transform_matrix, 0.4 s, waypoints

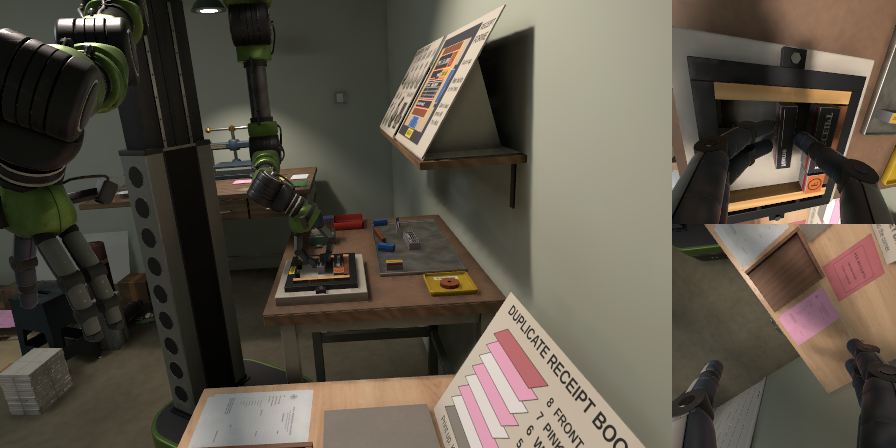R 529 -682 273, 0 0 -100, 100 0 0, 126, tips 0 -75 146, 12 74 147, -12 74 147. L 401 7 55, 20 12 -97, 84 48 23, 21, tips 0 20 145, 12 -19 147, -12 -19 146. Base. Camera 1013 -891 473, -50 82 -29, 86 50 -7
right matrix: 0.000 1.000 -0.002 0.529 1.000 0.000 0.001 -0.682 0.001 -0.002 -1.000 0.273; gripper: 0.126; thumb: 0.000 -0.075 0.146; index: 0.012 0.074 0.147; middle: -0.012 0.074 0.147
left matrix: -0.497 0.844 0.204 0.401 0.868 0.483 0.116 0.007 0.000 0.235 -0.972 0.055; gripper: 0.021; thumb: 0.000 0.020 0.145; index: 0.012 -0.019 0.147; middle: -0.012 -0.019 0.146
base: 0.000 0.000 0.000

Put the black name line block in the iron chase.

right matrix: 0.000 1.000 -0.003 0.529 1.000 0.000 0.002 -0.682 0.002 -0.003 -1.000 0.273
left matrix: -0.492 0.785 0.377 0.408 0.871 0.444 0.212 0.010 -0.002 0.432 -0.902 0.057; gripper: 0.022; thumb: 0.000 0.019 0.145
